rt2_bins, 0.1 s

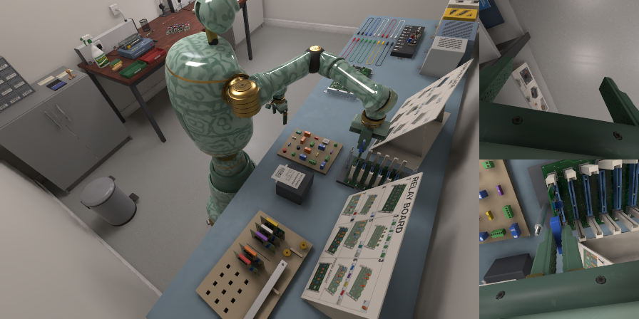R 401 -482 990, 0 0 -100, 51 -86 0, 9. L 398 105 706, 0 0 -100, 0 100 0, 110. Base. Camera -166 -869 1697, 16 62 -77, 89 -42 -15

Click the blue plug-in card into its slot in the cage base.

0 128 128 122 128 128 128 255 128 128 128 128 128 128 0 128 128 128
